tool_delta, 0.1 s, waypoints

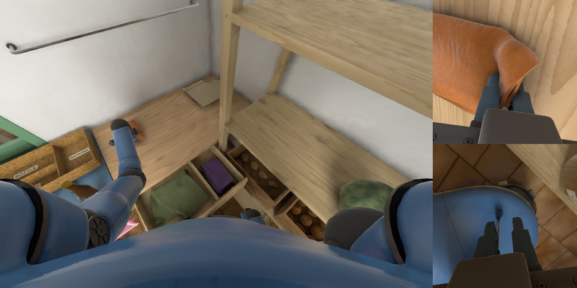R 193 1080 110, 0 100 10, 100 0 0, 21. L -515 770 518, -22 93 29, 56 36 -74, 17. Base. Head 0 58. Camera 1592, 0 85 53, 100 0 0

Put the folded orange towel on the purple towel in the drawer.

R500500500500502500500 L499497503501500500498 B500500500 E499500
